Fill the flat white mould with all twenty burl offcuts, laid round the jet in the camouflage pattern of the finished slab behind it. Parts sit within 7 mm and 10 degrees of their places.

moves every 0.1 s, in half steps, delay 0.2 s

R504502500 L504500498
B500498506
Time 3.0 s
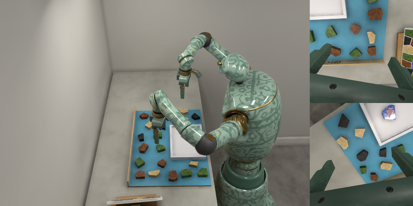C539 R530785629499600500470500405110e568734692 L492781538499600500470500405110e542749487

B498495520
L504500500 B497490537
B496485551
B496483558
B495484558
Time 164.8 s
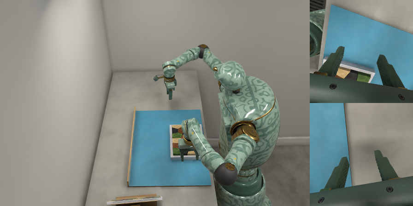C539 R509824671499600500483500599050e570768715 L527812523499600500400499493064e559760456

hold
hold
hold
hold
hold
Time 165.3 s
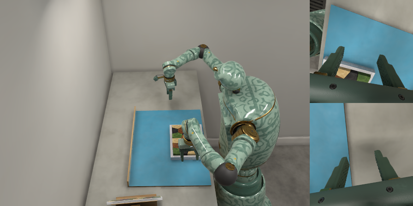C539 R509824671499600500483500599050e570768715 L527812523499600500400499493064e559760456

done
